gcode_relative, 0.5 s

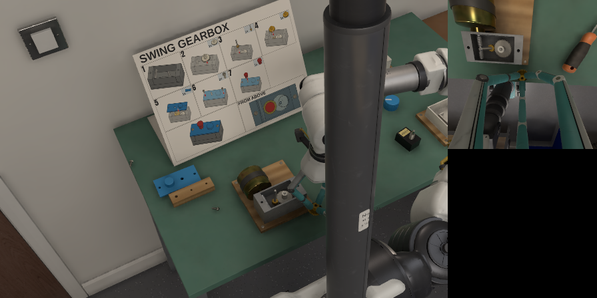R 333 -171 57, 0 0 -100, -46 -89 0, 9, tips 0 -12 198, 9 6 198, -9 5 199. Base. Camera -141 218 1055, 57 -22 -79, -44 -89 -7

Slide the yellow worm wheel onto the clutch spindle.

G91 G1 X38.3 Y43.1 Z54.0 A0.0 B0.2 C15.9 S0.0
